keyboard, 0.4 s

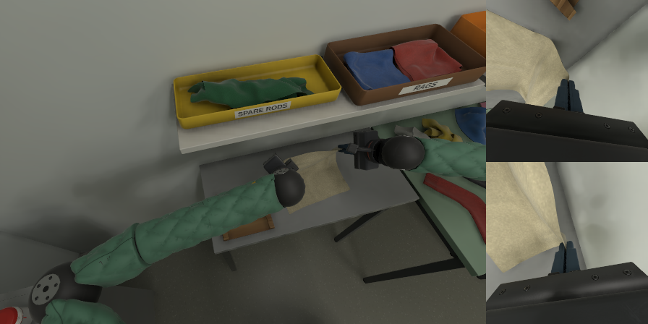R 318 636 441, -32 74 59, -10 -65 75, 2. L 103 633 376, 7 70 71, -67 -49 56, 2. Base. Camera 748, -2 85 52, 100 3 0

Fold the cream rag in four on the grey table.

R> d8 f5 s25 k1 q3 l1 x2 L> d11 f7 s33 k1 q1 j2 x1
